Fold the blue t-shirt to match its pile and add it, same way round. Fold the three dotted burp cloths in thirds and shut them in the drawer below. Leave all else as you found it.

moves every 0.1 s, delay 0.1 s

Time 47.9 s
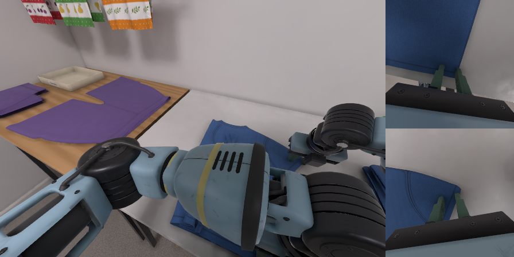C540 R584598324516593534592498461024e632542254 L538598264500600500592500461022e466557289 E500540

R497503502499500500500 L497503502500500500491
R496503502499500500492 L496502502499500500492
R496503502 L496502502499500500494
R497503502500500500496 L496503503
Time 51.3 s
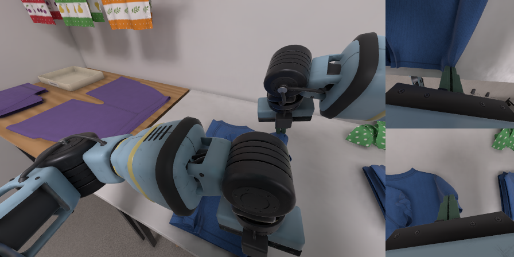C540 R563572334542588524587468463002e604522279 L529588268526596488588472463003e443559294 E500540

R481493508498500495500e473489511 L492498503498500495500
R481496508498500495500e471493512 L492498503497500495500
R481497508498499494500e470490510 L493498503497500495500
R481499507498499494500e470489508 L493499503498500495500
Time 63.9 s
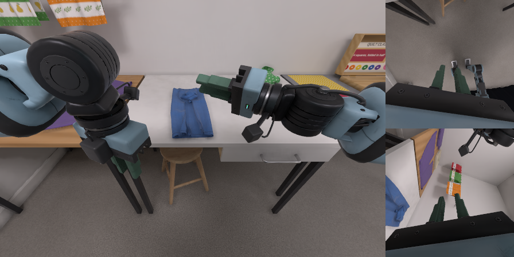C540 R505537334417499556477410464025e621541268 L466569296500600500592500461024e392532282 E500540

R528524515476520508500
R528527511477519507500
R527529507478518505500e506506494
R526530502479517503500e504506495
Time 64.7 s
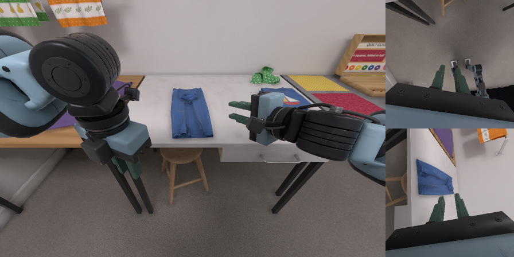C540 R529561338454535582492407535025e626545263 L466569296500600500592500461024e392532282 E500540

R516521492488510499500e502504498
R515518492489508499500e501505498
R512515492491507500500
R509511494493505500500
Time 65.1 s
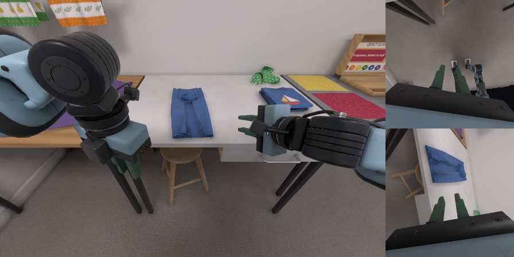C540 R536569335465550580498415552025e627546261 L466569296500600500592500461024e392532282 E500540

R507507496495504499500
R504504497
R501502498
hold
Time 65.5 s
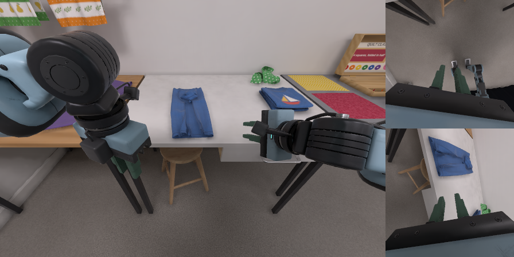C540 R539572333470554578500418557025e627546261 L466569296500600500592500461024e392532282 E500540

hold
R500500500500500500540 L500500501501501500540
R500500500500500500540 L500500502502503501540
R500501500501500500536 L500501503503505501540
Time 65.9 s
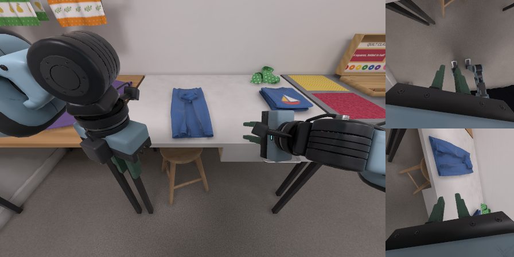C540 R539572333470554578500418557041e627546261 L466569296500600501592500460032e392531283 E500540

R500502499502501500500 L500501504505507501531
R499503499502501500500 L500501505507510502500
R499503499502500500500 L500502507508512503500
R499504499503500499500 L501503508509513503500
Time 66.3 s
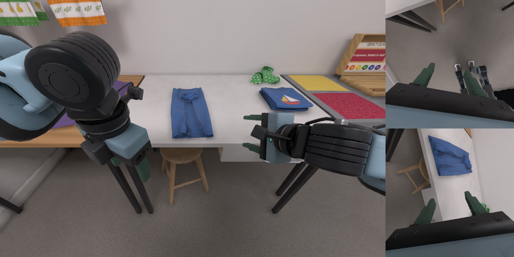C540 R539573332470553580501417555070e627547261 L466569298498600508587505451070e392531283 E500540

R499504499503501499500 L501504509509513503500
R498504499503501500500 L502505510509513503500
R497505499503501500500 L502505510509514503500
R497506499503501500500 L503505510509514503500
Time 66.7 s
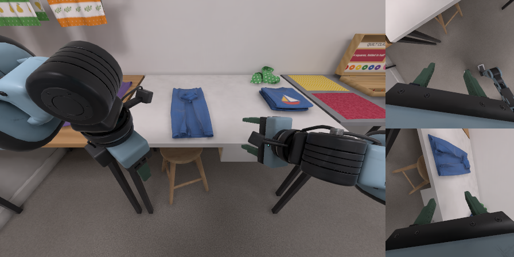C540 R538575332472549583501414551070e627550261 L467571302497597524573519435070e393532283 E500540

R497506499503501500500 L503506510509513502500
R496506500503501499500 L503507510509513502500
R496506500503500499500 L503507510510514503500e497501498
R496506500503500500500 L504507511510514503500
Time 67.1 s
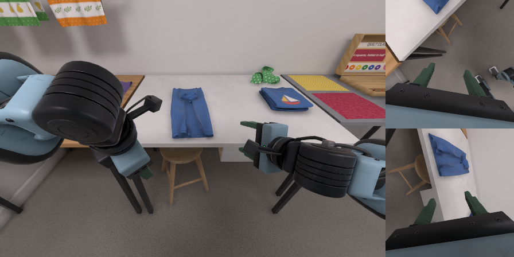C540 R536577332473546585501412548070e626552262 L468573306499593536560529425070e392534283 E500540

R496507500503501500500 L505507511509513503500
R495508500502501500500 L504508512509513503500
R495508500502501499500 L504509512509513502500
R495507500503501499500 L505509511509513502500
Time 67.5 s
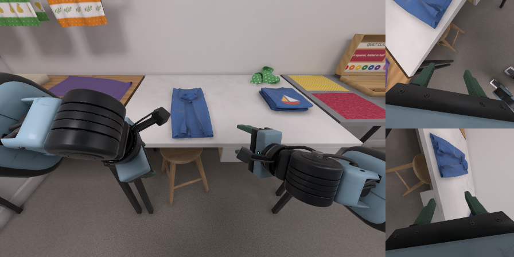C540 R534581332474542587501410544070e623557264 L470577312505586551540545420070e390537282 E500540

R495507500503501500500 L506508511509514503500
R495508500503501500500 L506509512509514503500
R495508500503500500500 L506510512509513503500
R494508500503500500500 L506510512509513502500
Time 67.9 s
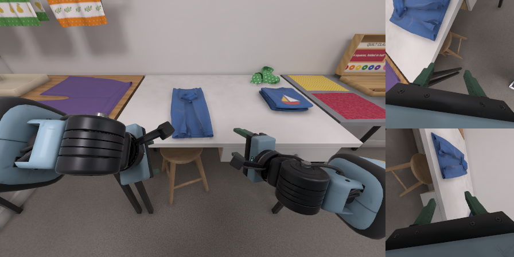C540 R532585332475538589501408539070e621561266 L473581317513579560521557421070e388540281 E500540

R493508500503501499500 L506509511509513502500
R493509500503501499500 L506509511510513503500e493506496
R494509501503501500500 L506510512510512503500e495506497
R493509502504500500500 L506510514512507502500
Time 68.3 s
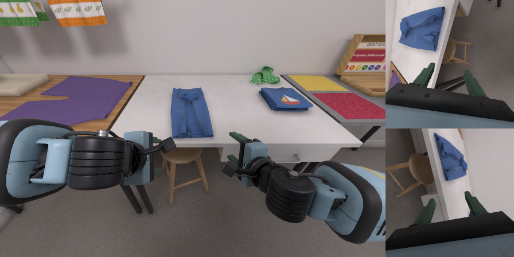C540 R529588332476534591500406535070e618565268 L476585323522570568503569428070e386544280 E500540

R492509503504500500500 L506510515515503500500
R490510504504500500500 L507511515517501499500
R489510507505500500500e488509507 L507512516517500500500
R487511508505500500500 L508513516517500500500
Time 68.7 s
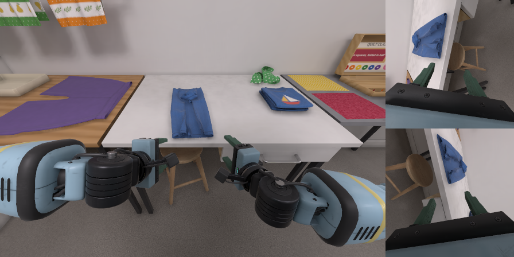C540 R526592333477529593501405530070e615569269 L478590328525556579499582443070e387550280 E500540

R486512509505500500500 L508514516517500500500e512522504
R486513510504500500500 L508515516516500500500e514520504
R486512510504500500500 L509514516516500500500
R487510508504500500500 L508512513514500500500
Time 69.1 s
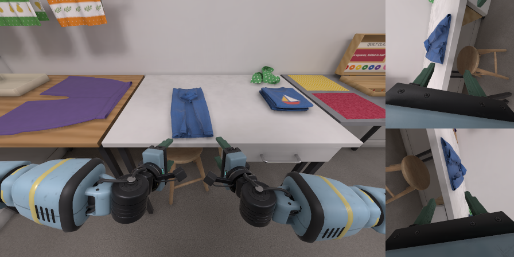C540 R519597338477521595501402522070e607575273 L482597336525532592499595467070e394562282 E500540

R490508506503500500500 L506510510511500500500
R494505504502500500500 L504506507507500500500
R496503503 L502504504504500500500
hold
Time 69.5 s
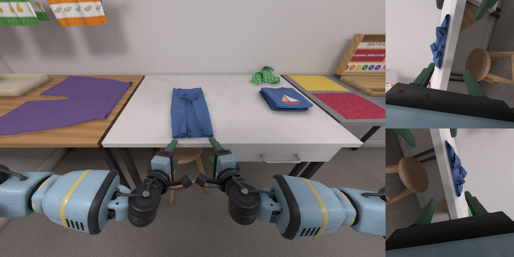C540 R515600340477518596501402518070e603578274 L485600340525519595500598481070e397567282 E500540

hold
hold
R500500504 L500500505
R500500509 L500500510
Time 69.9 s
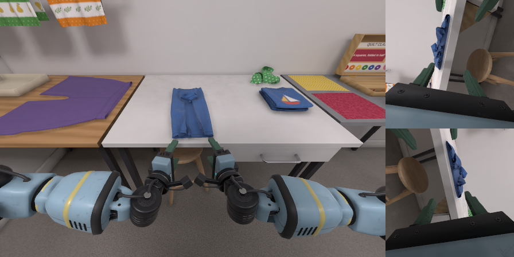C540 R515601341477517596501402518070e603578274 L485601341525517595499598482070e398568283 E500540

R500500515501500500500 L500500517
R500500520 L500500521501500499500
R500501523e495494506 L500500523e504495504
R500502522 L500500522
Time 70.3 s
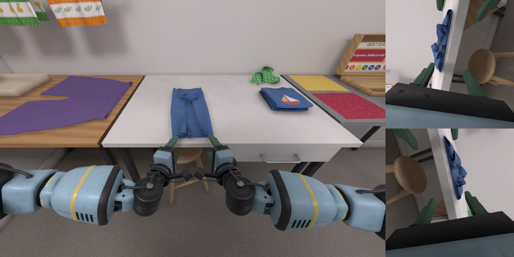C540 R515601348477517596500401517070e601577276 L485601349525516595500599483070e399567284 E500540

R500504520 L500501520
R500507518 L500504516
R500508513 L499505511
R500507507 L500505506
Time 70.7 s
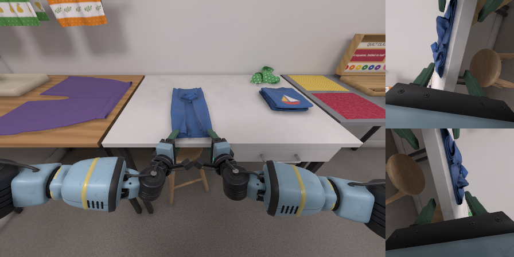C540 R515603356477517596500401517070e599577277 L485602356525516595500599483070e401567285 E500540

L500503502
R501501500
hold
L500500500
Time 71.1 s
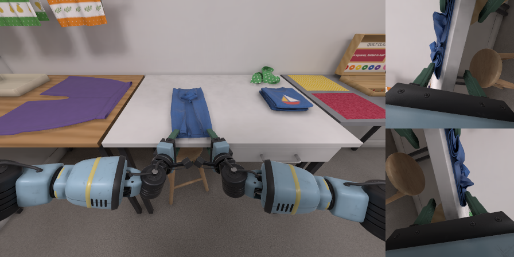C540 R515605358477517596500401517070e598577277 L485603358525516595500599483070e401567285 E500540

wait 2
R500502500 L500501500
R500503501 L500503500
R499503500 L500504500
R499503500 L500504500
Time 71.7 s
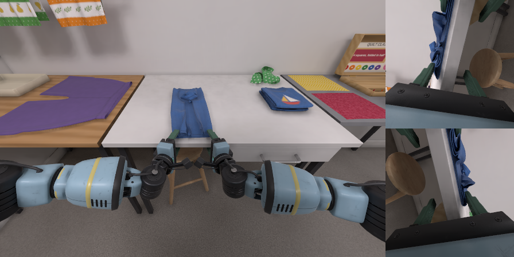C540 R515605358477517596500401517070e598578277 L485604358525516595500599483070e402568285 E500540

R500504500 L500503500
R500504500 L500503500
R500504500 L500504500
R500504500 L500504500
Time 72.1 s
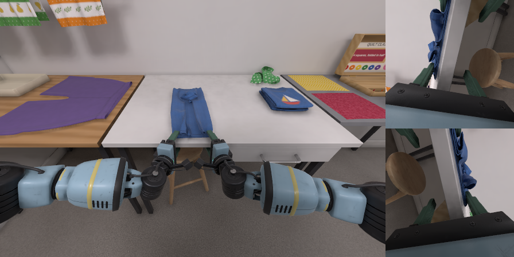C540 R515607358477516596501401517071e597579277 L485605358525516595500599483070e402569284 E500540

R500500500 L500500500
hold
hold
hold
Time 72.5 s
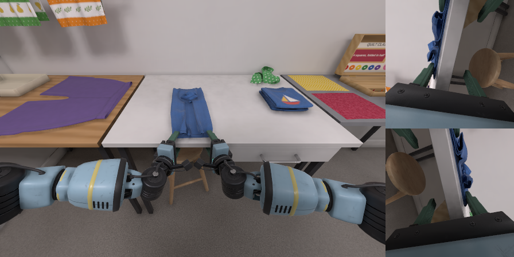C540 R515607358477516596501401517071e598579277 L485605358525516595500599483070e402569284 E500540

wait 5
L500502501
L500504501
L501504500
L500505500
L500500500
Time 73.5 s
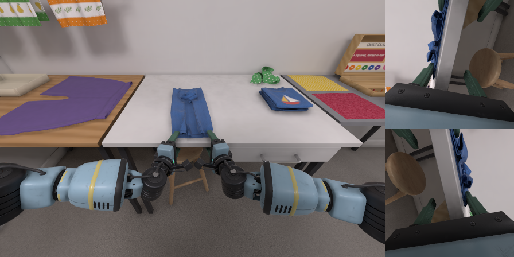C540 R515607358477516596500401517071e598579277 L485606358525515596501599484071e402570284 E500540

L500500500
hold
R500500500
hold
hold
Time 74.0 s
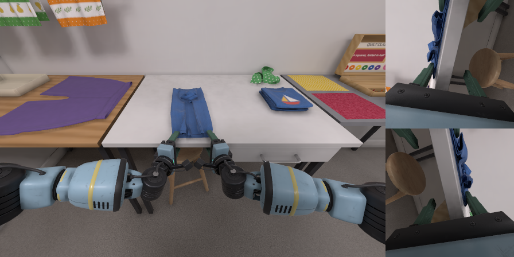C540 R515606358477516596500401517070e598579277 L485606358525516596501599483071e402569284 E500540

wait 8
R500501498 L500501498
R500501496 L500501496
R500501493 L500501493
R500501489 L500501490
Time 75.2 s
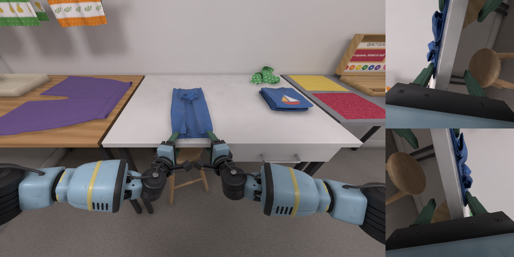C540 R515606356477516596501401517071e598579276 L485606356525516596501599483071e401570284 E500540

R500501487 L500501487499500501500
R500501486 L500502486
R500501485 L500502486
R500501485 L500501486
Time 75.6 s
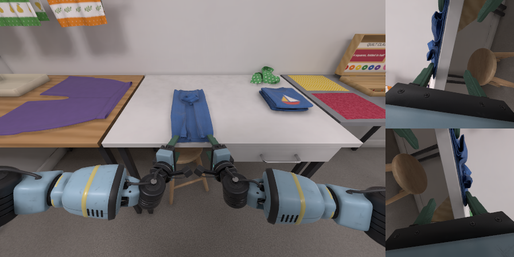C540 R515607350477516596500401517071e600581274 L485606351525517595500599483071e400571283 E500540

R500501486 L500501487e497499499
R500501488 L500502489
R500501492 L500502492
R500501495e501498501 L500502494
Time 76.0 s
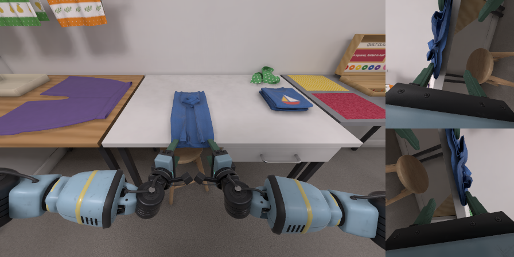C540 R515607345477516596501401517071e601582273 L485606346525517595500599483071e399571282 E500540

hold
hold
hold
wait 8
R500496500 L499495501
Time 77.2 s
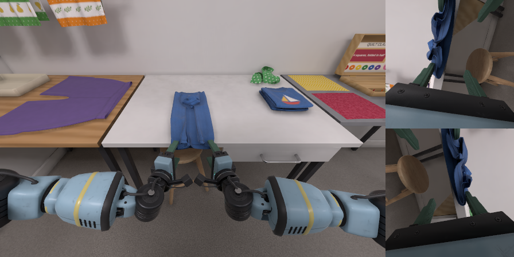C540 R515606344477516596501401517071e601581273 L485606345525517595500599483071e399571282 E500540

R500490499 L499490500
R500486500 L500486500499500500500
R500485500 L500486500
R500485500500500499500 L500486501
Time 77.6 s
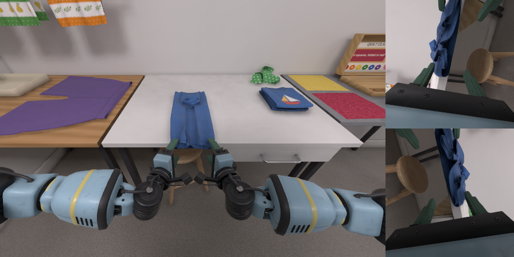C540 R515603344477517596500402517070e602579274 L485602345525517595500598482070e398569282 E500540

R500487500 L500487501e498490502
R500493500 L500492500
R500498500
hold
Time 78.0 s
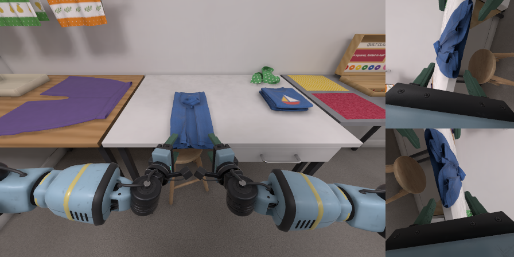C540 R515598344477517596500402517070e603577274 L485597345525518595500598482070e397566283 E500540

L500500500500501500500
hold
hold
R500500500500499500491 L500500500500500500491
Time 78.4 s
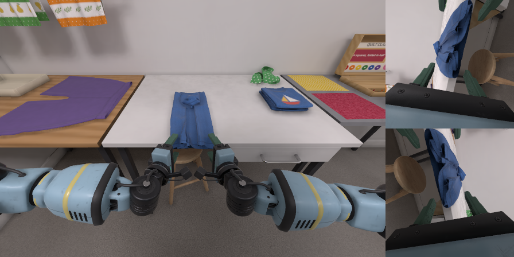C540 R515598344477517596500402517070e603577274 L485597345526518595499598482070e397566283 E500540

hold
hold
R500500500499500500491 L500500500500500500491
hold
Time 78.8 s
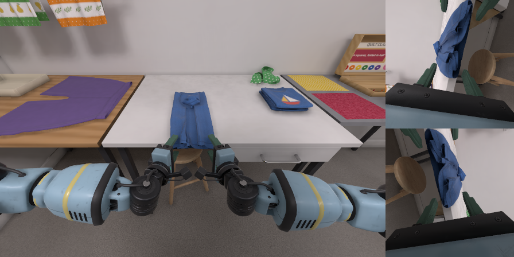C540 R515598344476517596499402518055e603577274 L485597345526518595499598482055e397566283 E500540

R500500500500500500491 L500500500500500500491
hold
R500500500500500500491 L500500500500500500491
hold
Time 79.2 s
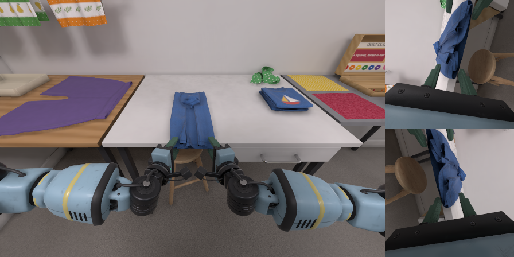C540 R515598344476518596499402518037e603577274 L485597345526518595499598482037e397566283 E500540

R500500500500500500491 L500500500500500500491
hold
R500500500500500500491 L500500500500500500491
hold
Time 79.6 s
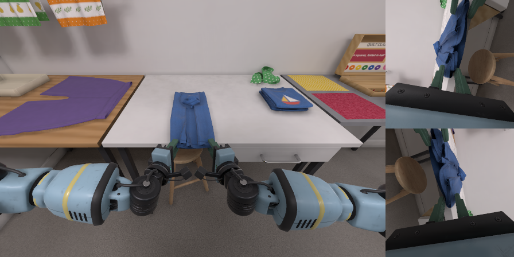C540 R515598344476518595499402518019e603577274 L485597345526518595499598482019e397566283 E500540

R500500500500500500493 L500500500500500500493
hold
R500500500500500500497 L500500500500500500497
hold
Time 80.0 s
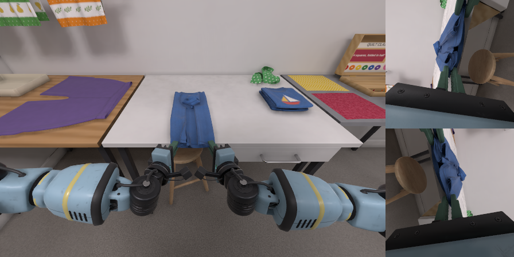C540 R515598344476518595499402518005e603577274 L485597345526518595499598482003e397566283 E500540

R500500500500500500497 L500500500500500500497
hold
hold
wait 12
R500500497 L500500498499500500500
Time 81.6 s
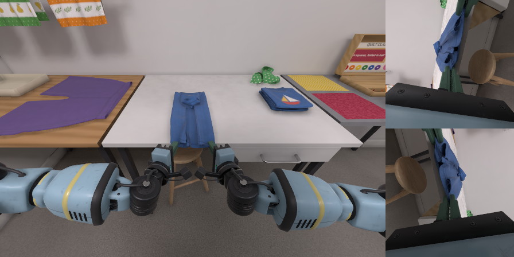C540 R515598344476518596499402518004e603577274 L485597345526518595500598482003e397566283 E500540

R500499493498501500500 L500500494498500500500
R500498487496501501500 L501499487496499500500
R500498482495500501500e503496500 L501498482495499500500
R500497478493500500500 L501496478493500500500
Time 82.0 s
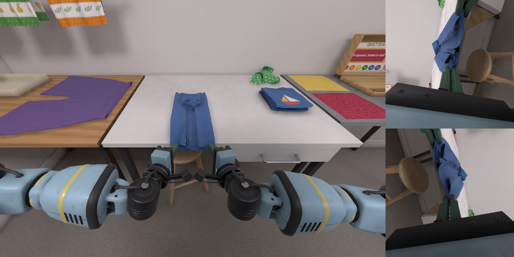C540 R515597339477522595500403523004e604576274 L485597339525523594500597476003e396565283 E500540

R499496477491500500500 L500495478491500500500
R499496480490500500500 L500496480490499500500e498490502
R500496483490500500500 L500497482490499500500
R500496485490500500500 L501496485490500500500
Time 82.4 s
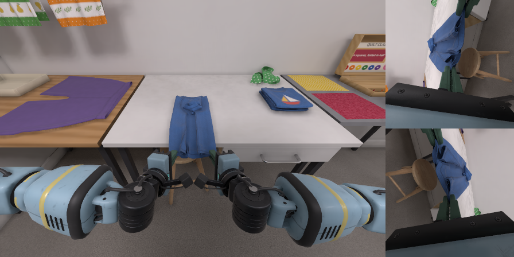C540 R515596330477535591500407536004e605574274 L485595330524536590500593463003e395562283 E500540

R500497487490500501500 L500496487490500500500
R500495490489501500500 L500495490490500500500
R500494492489500500500 L500493493490500500500
R499489498491500500500 L500490498490500500500
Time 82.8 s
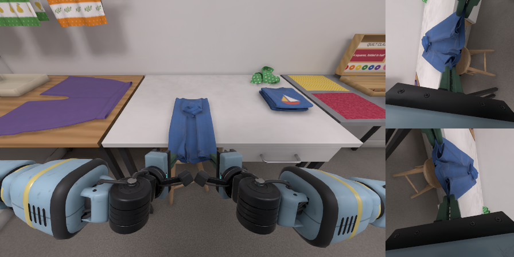C540 R515593325477549584501414551004e605570276 L485592326525549583499586449003e394558283 E500540

R500485503492500500500 L500485503491500500500
R500479508492500500500e499478508 L500479509492500500500
R500474512492500500500 L500474513493500500500
R500472515492500500500 L500472515492500500500e502475503
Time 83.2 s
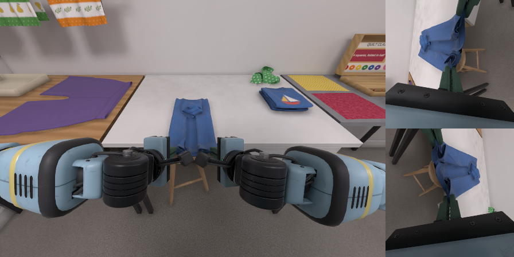C540 R515585328477559577501420561004e604562279 L485584329525559577499579439003e394550284 E500540

R500473516492500501500 L500473517492500500500e501476502
R500475517492500501500 L500476517492500500500e503480502
R500477517492500500500 L499478517492500500500e504484502
R499480518492500500500 L499480518493500500500e504487502
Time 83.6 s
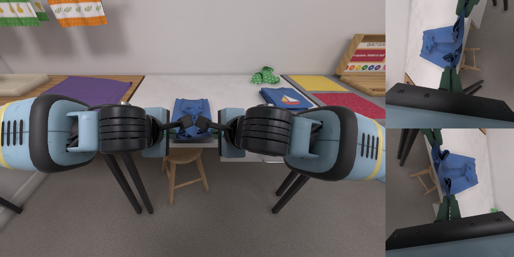C540 R515575334476567571501428569004e603555282 L485574335524567570499572431003e395542285 E500540

R498480520493500500500 L499480520493500499500e506485502
R499481521493500500500 L498482521492499500500e507488503
R499482521492500500500 L498482522492499500500e510488504
R499484522492500500500 L499484522493500500500e512491505
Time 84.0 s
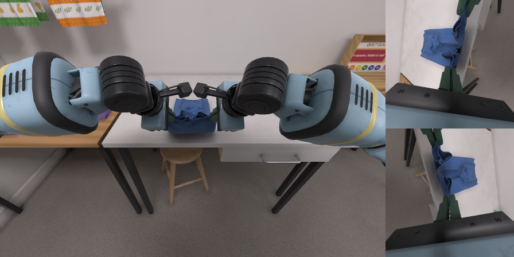C540 R514565344476576561501437578004e597547286 L484565345524576560500562422003e399535287 E500540

R499484523493500500500 L498484523493500500500e513491505
R500486523493500500500 L499487523492500500500
R500487523492500500500 L500487524493500500500
R500489524492500500500 L500489524493500500500
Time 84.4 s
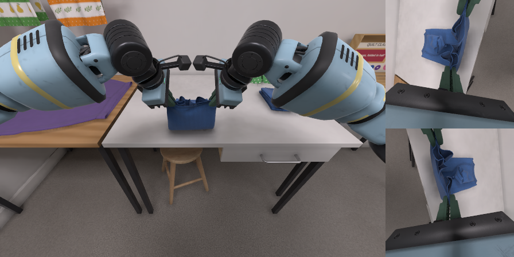C540 R514559355476582551501447585004e589541289 L484558356524583551499553415003e406532289 E500540

R500489525493500500500 L499489525493499500500
R501490525493501500500 L499490525493499500500
R501491524493501500500 L500491525493500500500
R500493521494500500500 L500493522494500500500
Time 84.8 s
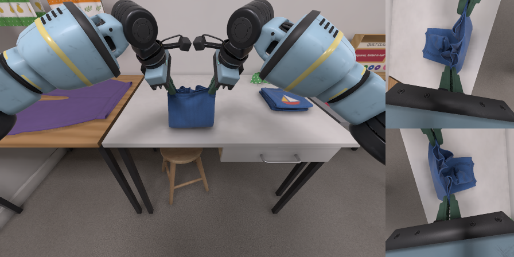C540 R514555365476588542501457590004e578536292 L484554367524588541499542409003e418529292 E500540

R500495518496500500500 L499495518496500500500
R501497512497501500500 L499497512497500500500
R500498507 L499498507
R500499503 L500499503
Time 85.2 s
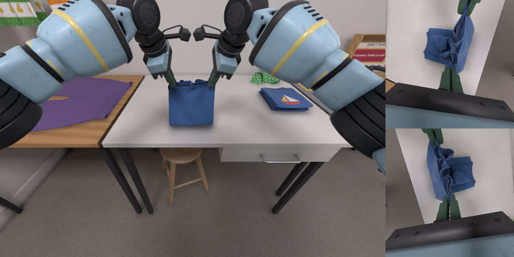C540 R514553371476590537501462593004e570532292 L484552372525590536499537407003e427527293 E500540

hold
hold
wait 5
R500500499 L500500499 B501500500
R500500498 L500500498 B502500500
